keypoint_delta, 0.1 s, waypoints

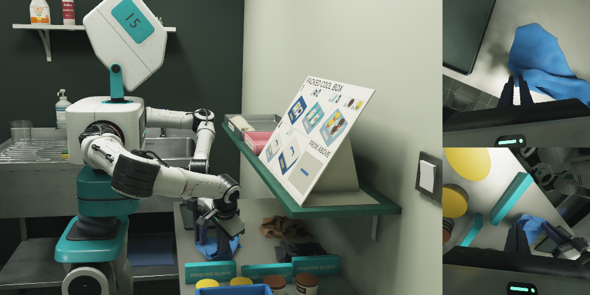R 12 588 1144, -2 88 47, -62 -38 69, 2. L -62 657 1327, 2 100 -3, 71 -3 -71, 14. Base. Camera 673, 0 24 97, 100 -1 0

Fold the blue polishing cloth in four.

R500500500497498503503502497 L499503502491500509500499500 B500500500
